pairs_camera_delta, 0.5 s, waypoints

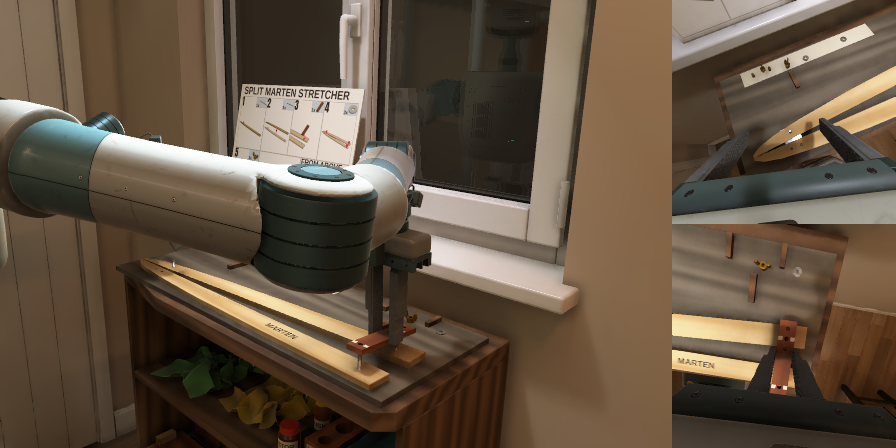R 77 166 900, 1 96 28, 73 18 -66, 29. L -372 25 1289, 39 80 46, 51 23 -83, 128. Base. Camera 453, 1 -97 -25

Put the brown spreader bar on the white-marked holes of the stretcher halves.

R: position x=+0 y=+6 z=+0 rotation rx=+2.5 ry=+0.7 rz=-2.3 grip=-29 | L: position x=+0 y=+0 z=+0 | base forward=+0 left=+0 turn_left=+0.0
